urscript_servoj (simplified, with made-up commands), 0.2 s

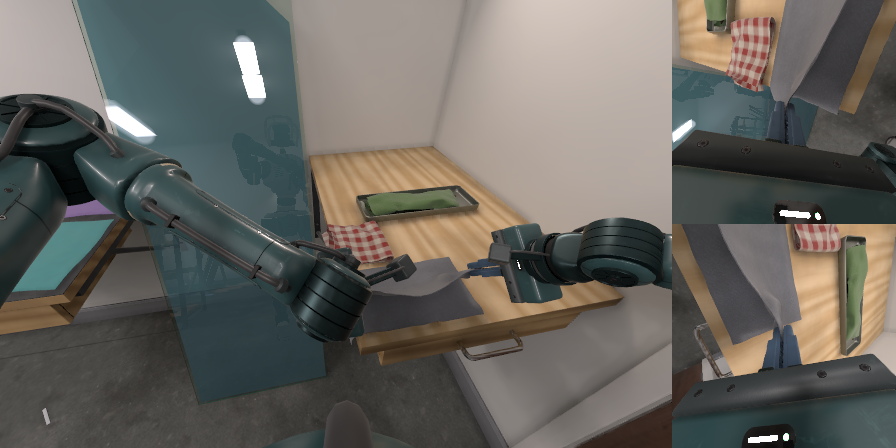R joints 115 74 -126 129 63 -43 -40, 458 -246 893, 58 27 -77, 76 18 63, 2. L joints 103 13 -109 127 51 -84 39, 403 -2 894, 65 -7 -75, -75 -17 -64, 2. Torso joints 316. Base. Head 2 38. Camera 116 3 1257, 79 3 -61, 4 -100 0
right: servoj([2.0021, 1.2956, -2.1928, 2.2469, 1.0913, -0.7568, -0.7024])
right: rq_move(251)
left: servoj([1.8062, 0.2327, -1.9093, 2.2120, 0.8968, -1.4592, 0.6795])
left: rq_move(251)
set_torso([0.316])
set_base([0.000, 0.000, 0.0000])
set_head([0.0360, 0.6615])

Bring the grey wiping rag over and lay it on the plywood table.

right: servoj([1.9014, 1.3654, -2.1724, 2.2980, 0.8995, -0.6977, -0.6245])
right: rq_move(248)
left: servoj([1.7730, 0.1760, -1.9644, 2.2369, 0.7917, -1.5228, 0.7642])
left: rq_move(248)
set_torso([0.317])
set_head([0.0374, 0.6615])
